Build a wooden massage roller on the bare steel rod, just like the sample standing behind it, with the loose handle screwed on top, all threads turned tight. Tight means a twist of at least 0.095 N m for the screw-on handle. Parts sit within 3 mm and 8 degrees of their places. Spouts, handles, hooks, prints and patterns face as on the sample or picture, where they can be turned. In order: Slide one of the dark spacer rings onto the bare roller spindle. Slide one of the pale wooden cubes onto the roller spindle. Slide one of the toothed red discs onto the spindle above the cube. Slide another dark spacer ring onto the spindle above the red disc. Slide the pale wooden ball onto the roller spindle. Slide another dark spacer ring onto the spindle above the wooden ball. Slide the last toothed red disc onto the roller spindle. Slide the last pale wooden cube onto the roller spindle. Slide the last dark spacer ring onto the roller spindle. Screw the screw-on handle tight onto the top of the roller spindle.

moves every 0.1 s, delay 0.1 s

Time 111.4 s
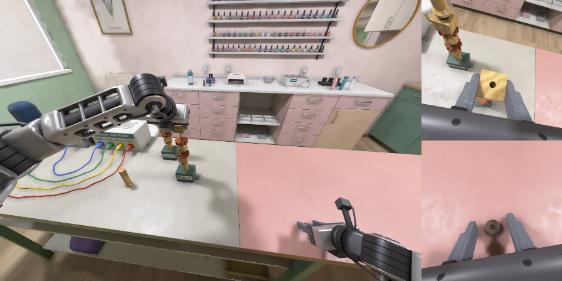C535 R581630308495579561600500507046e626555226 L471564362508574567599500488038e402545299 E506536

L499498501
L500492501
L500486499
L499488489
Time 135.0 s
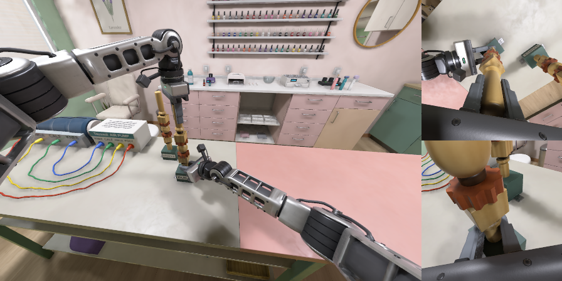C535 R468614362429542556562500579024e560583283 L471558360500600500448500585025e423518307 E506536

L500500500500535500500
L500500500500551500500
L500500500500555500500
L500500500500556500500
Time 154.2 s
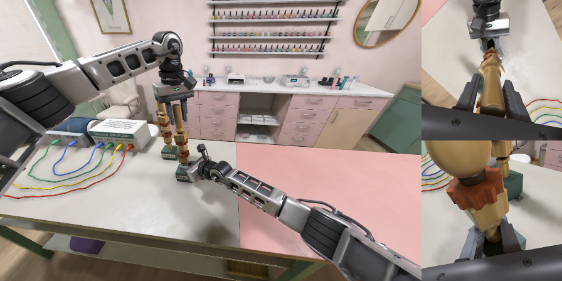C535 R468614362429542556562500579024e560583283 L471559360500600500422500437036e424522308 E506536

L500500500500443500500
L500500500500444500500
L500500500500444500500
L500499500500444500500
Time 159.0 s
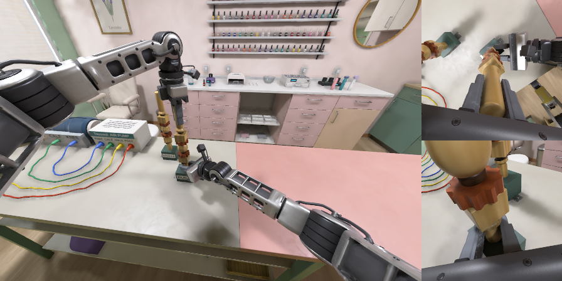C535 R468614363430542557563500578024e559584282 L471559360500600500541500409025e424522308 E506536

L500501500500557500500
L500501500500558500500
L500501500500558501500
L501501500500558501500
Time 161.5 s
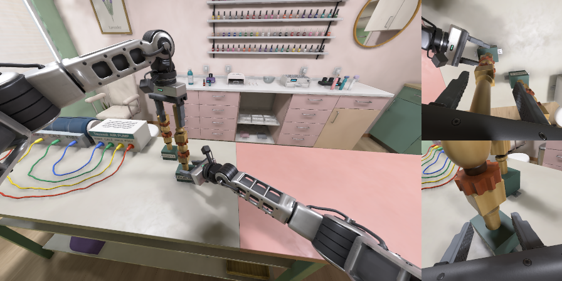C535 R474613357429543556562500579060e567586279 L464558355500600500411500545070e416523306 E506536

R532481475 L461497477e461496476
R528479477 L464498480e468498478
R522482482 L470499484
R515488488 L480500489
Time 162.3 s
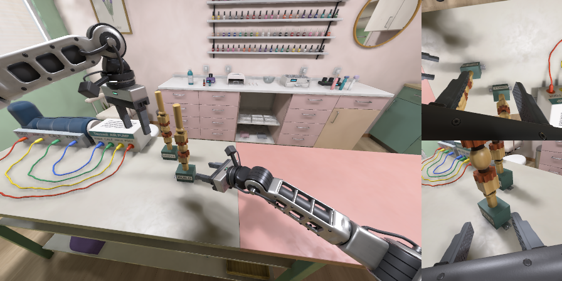C535 R492602344429543556562500579060e587586269 L443557343500600500411500545070e395522293 E506536

hold
hold
hold
hold
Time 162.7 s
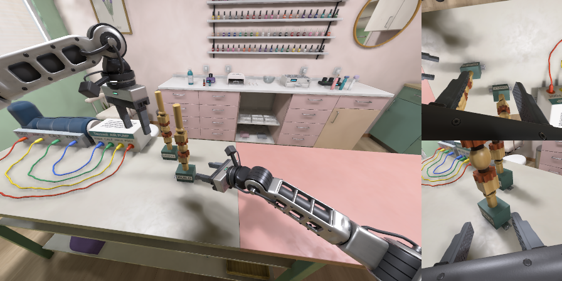C535 R492602344429543556562500579060e587586269 L443557343500600500411500545070e395522293 E506536

hold
hold
hold
hold
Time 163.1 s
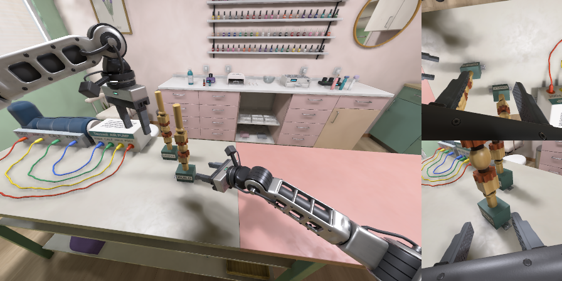C535 R492602344429543556562500579060e587586269 L443557343500600500411500545070e395522293 E506536

done
